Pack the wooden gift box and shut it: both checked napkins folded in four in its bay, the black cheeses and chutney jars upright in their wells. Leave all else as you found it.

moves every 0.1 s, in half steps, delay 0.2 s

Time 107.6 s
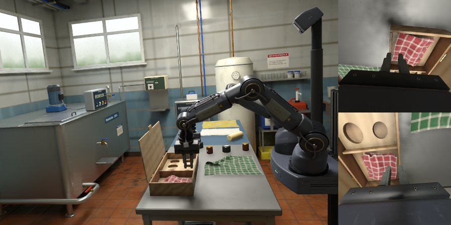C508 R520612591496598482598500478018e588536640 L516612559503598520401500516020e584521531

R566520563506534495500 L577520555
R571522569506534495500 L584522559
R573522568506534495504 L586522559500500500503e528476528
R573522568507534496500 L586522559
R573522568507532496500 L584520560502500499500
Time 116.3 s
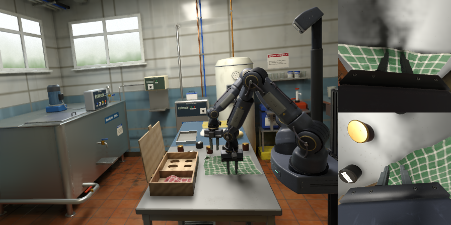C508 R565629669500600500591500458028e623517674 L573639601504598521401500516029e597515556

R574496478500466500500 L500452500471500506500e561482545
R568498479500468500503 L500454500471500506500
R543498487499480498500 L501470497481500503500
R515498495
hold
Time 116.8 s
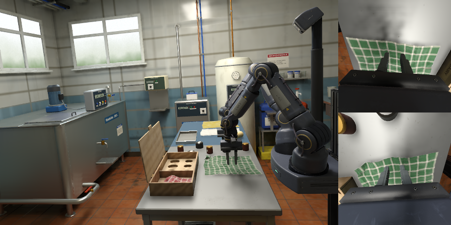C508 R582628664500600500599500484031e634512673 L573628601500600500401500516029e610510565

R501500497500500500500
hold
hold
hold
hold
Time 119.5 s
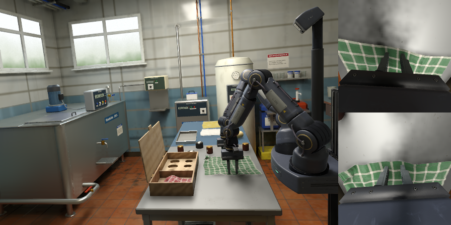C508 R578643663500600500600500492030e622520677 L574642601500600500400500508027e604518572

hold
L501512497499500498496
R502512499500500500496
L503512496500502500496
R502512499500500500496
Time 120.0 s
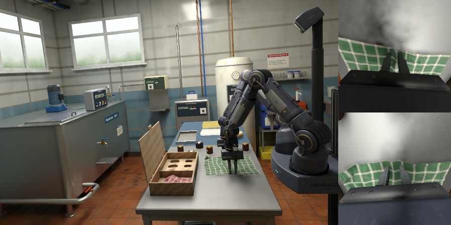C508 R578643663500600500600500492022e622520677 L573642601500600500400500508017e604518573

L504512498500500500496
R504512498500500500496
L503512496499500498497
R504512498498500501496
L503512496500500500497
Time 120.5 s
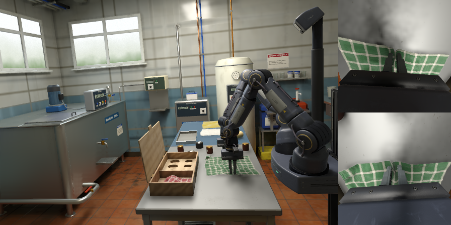C508 R578643663500600501600500492014e621520677 L573642601500600500400500508005e604518573

R503512501500500500497
hold
R502512499500502500497
hold
L503512496499502498506
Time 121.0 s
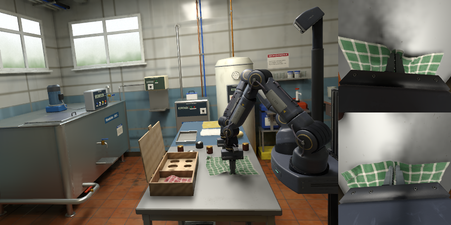C508 R578643663500600500600500492002e621520677 L573642601500600500400500508002e605518573

hold
hold
R504512500500500500506
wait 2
R503488501499500498490 L503488496500500500490
R503462501 L503464496
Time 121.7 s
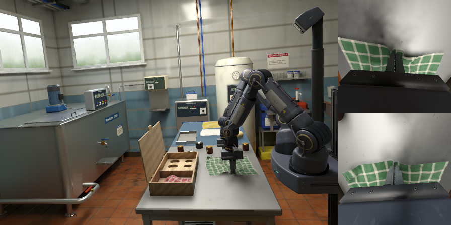C508 R578643663500600501600501492002e621520677 L573642601500600500400500508002e604518572

R502442499 L504444498
R504442496 L504442496
R503466496 L503466496
R502488499 L499488498
hold
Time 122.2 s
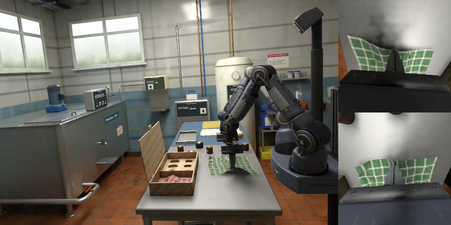C508 R579632663500600500600500492002e629515675 L574632601500600500400500508001e609512567

hold
hold
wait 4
L503502496
hold
L501500497
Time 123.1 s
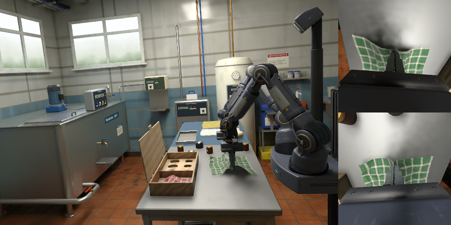C508 R579632663500600500600500492002e629515675 L574632601500600500400500508001e609512567

hold
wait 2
L503518496
L503538496
L501544497
L501538497
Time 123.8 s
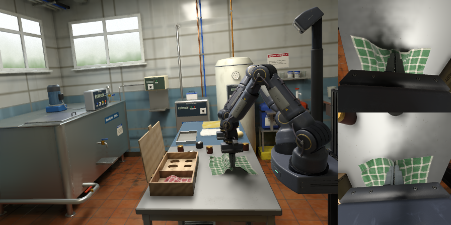C508 R579632663500600500600500492002e629515675 L574636601500600500400500508001e607514569

L503532496
L503524496500500500529e494516519
L502514495e498510514
L502506495e499506507
Le497506504
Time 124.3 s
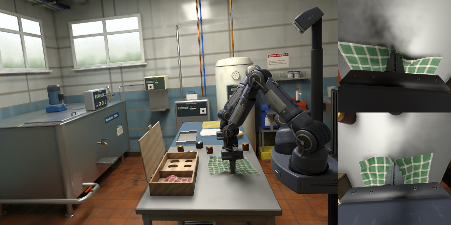C508 R579632663500600500600500492002e629515675 L574642601500600501400500508003e605518572

hold
hold
hold
L503500496
L502494495
L501492488
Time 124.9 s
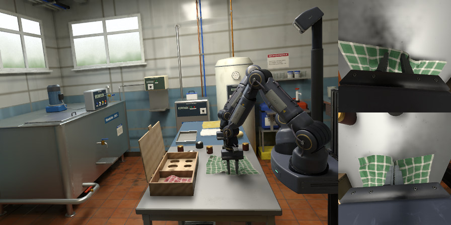C508 R579632663500600500600500492002e629515675 L574642601500600500400500508030e605518572

L501494484
hold
L500498496
hold
hold
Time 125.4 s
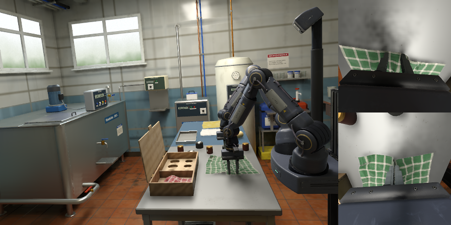C508 R579632663500600500600500492002e629515675 L573642599500600500400500508030e605517571

L496488500
L490482503
L490494503
L496514500
L499524498
L502524499
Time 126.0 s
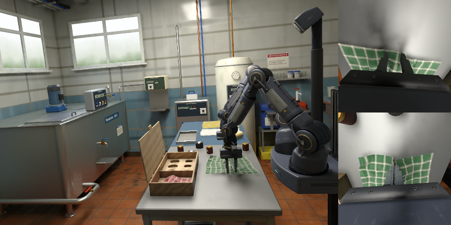C508 R579632663500600500600500492002e629515675 L572642599500600500400500508030e604517571

L502514499
L503514496500500500496
hold
hold
L503514496500500500496
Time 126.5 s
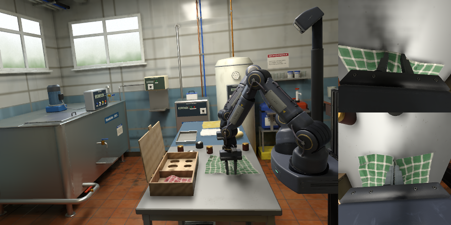C508 R579632663500600500600500492002e629515675 L571642600500600500400500508027e603518571

hold
L504514496500500500496
hold
L504514496499500498496
hold
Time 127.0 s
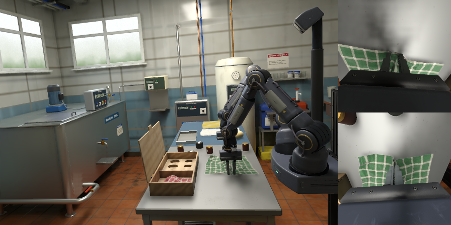C508 R579632663500600500600500492002e629515675 L571642600500600500400500508019e603518571

L504514496500500500496
hold
L504514496500500500497
hold
L504514496499500498497
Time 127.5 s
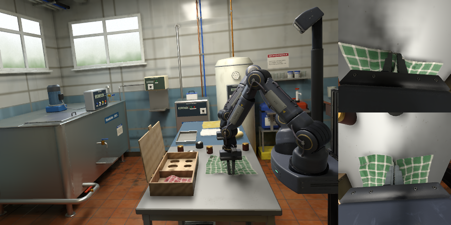C508 R579632663500600500600500492002e629515675 L571642600500600500400500508008e603518571

hold
L504514496500500500497
hold
hold
L504514496499500498506
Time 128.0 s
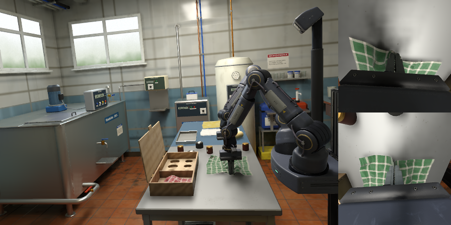C508 R579632663500600500600500492002e629515675 L571642600500600500400500508002e603518571

hold
hold
hold
hold
hold
hold
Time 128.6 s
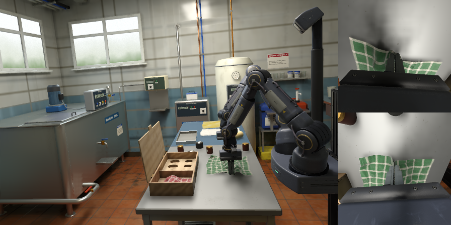C508 R579632663500600500600500492002e629515675 L571642600500600500400500508002e603518571

R505478497 L504468496500500500490
R513458495 L507422496499500498500
R526446494499502498500 L521392494498502496500
R538448492498504492500 L539396489498504492500
R555438490498504487500 L556406487498506487500
R573426485498506483500 L569414485498506483500e543462447
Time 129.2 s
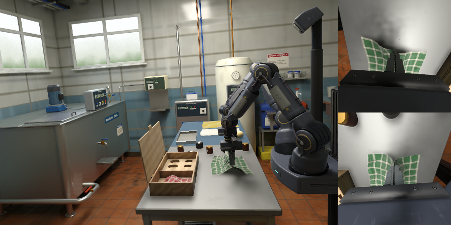C508 R583622663503600499600497490002e638510673 L575624599503600500400503509002e612508561

R582422485497508481500 L574420483497506481500e540468451
R587420485498506479500 L576420482496508479500e535474446
R590424483498506479500 L580424482497506477500e531480446
R588434484497504477500 L583436483497504477500
R568474488495502478500 L565476487496502479500
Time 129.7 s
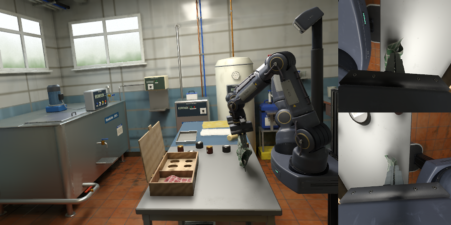C508 R604602659518598497597481485002e659502662 L594602595519598497403519515002e623500546

R535520494496500479500 L535520494495500482500
R490550503497500486500 L487550502497500486500
R457560508499500489500 L454560507499500489500
R431562510501500493500 L433564509500500491500
R425560511500500496500 L424560509499500494500
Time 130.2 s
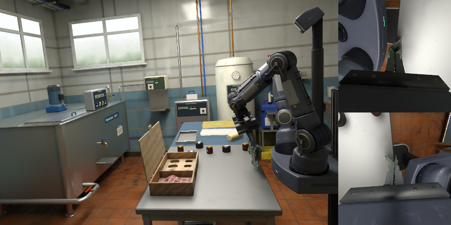C508 R609607659533594494593466485002e651504667 L598607594533594494407534515002e617502551

R422558510500500496500 L422560510500500496500
R423558512500500496500 L422560510500500496500e435556549
R423558512500500496500 L422558510500500496500
R420558511500500496500 L420560511500500496500
R420558511499500494500 L420560511500500496500
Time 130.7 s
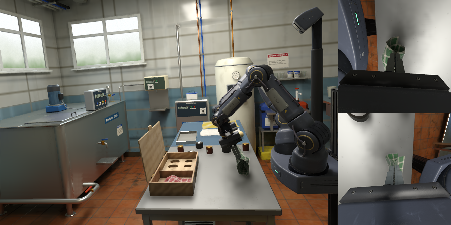C508 R588623662538592494591461486002e624518676 L578623598539592494409539515002e599516563

R425556511500500496500 L427556510500500496500
R439548508500500496500 L439548508498500496500
R454538506 L453540504498500496500
R469530505 L466530504
R475524504 L477524503
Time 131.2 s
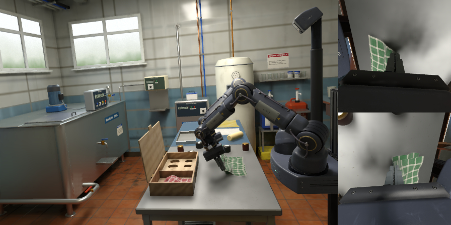C508 R569637665543590493589456486002e605535678 L559637600543590492411544514002e584535569

R487514500 L488514499
hold
hold
L502498499
R502498499
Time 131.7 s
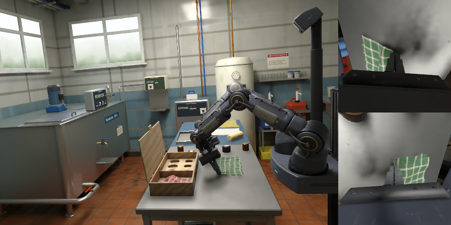C508 R566641665543590493589457486002e602539677 L556641601543590493411544514002e581539570

hold
hold
R502496499500500500510 L503496496500500500510
R501494497500500500516 L503494496500500500516
R501492497 L501494497
R499488498 L499488498501500502500
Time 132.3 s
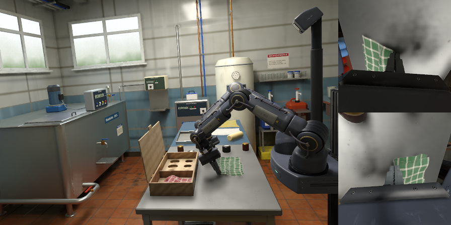C508 R566640666543590493589457486011e602539677 L556640601543590493411544514002e581539570

R488466499501500506500 L492464502503500505500
R476444497502498513500 L488444506502498513500
R478446491498488514500 L502450508501488515500e535454498
R485466488493478513500 L524470508501476515500
R488480486490472512500 L541480511498470514500
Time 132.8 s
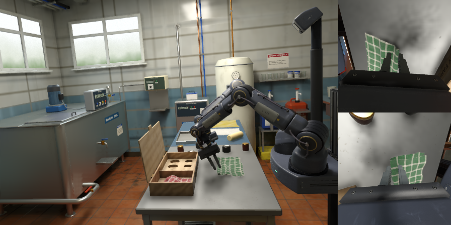C508 R562631665536593494592463489018e606533676 L554632602536593495408537511018e586532569

R489482483488468513500 L552480514498466514500
R491482482487468513500e513496512 L555480515498466514500
R490480480487468513500e513498512 L556480512498464514500
R491482478488468513500 L553482511497466513500
R492484475488468513500 L551482512497466513500
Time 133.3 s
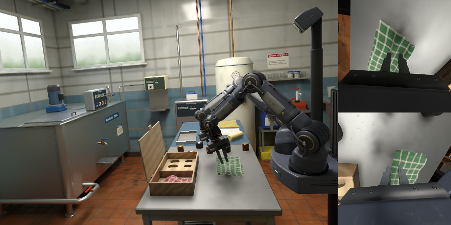C508 R558626661527596493595475519018e609531678 L567627606524597503405524481018e600518569

R494484471488468513500 L549484513498464514500
R499486471488468511500 L547486517498464514500
R500490473491468509500 L540490518499466512500
R500494473492466506503 L535494520499464512503
R503496471495464503500 L531496520501464511500
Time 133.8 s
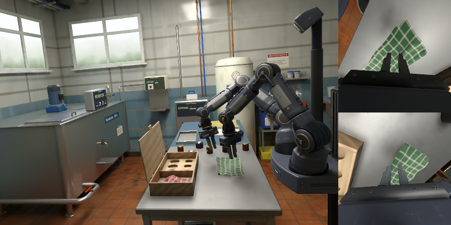C508 R557623655520597490586487549018e612529679 L579623611510599507413512451018e616510570

R509496473495464503505 L531498520500464509505e553498525
R509498473496464504500 L529500521500464509500e554502527
R509500473497464504507 L528500524500464509500e552506527
R509500469496464502500 L524502526503464510500e552508527
R511500468496464502500 L522502525503464510504
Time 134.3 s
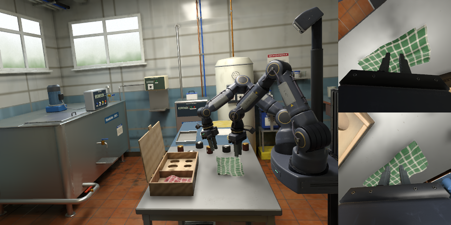C508 R558623648520598492566493575025e611529678 L587623617499600508434505425023e631510576

R512502467495464503500 L523502524500464509500
R511502465495464503504 L523502524500464509500
R511502468496466502500 L522502522501464511500
R511502470497468504500 L522502520500466509500
R508500480497478504500 L515500512501478506500e521508510
